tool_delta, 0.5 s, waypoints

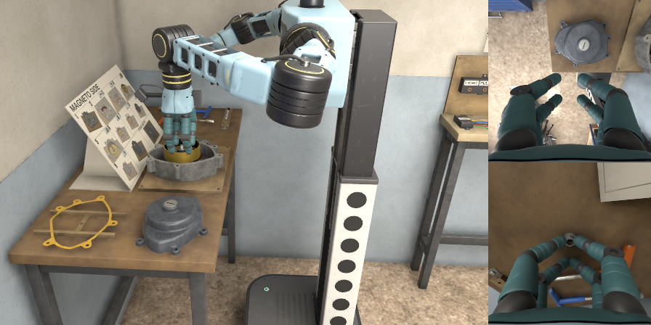R -246 661 1546, 4 100 8, -94 1 34, 9, tips 19 -12 131, 19 13 131, -19 6 130, -19 -6 130. L -136 413 855, 0 100 0, 6 0 100, 23, tips 19 19 131, 19 -20 131, -19 -20 131, -19 20 131. Base. Camera 1520, 0 47 88, 100 0 0

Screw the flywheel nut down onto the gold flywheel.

R575405399495500446491t500507497i500487495m500490495r500510495 L499500500500500500499i500500500m500500499r500501500 B500500500
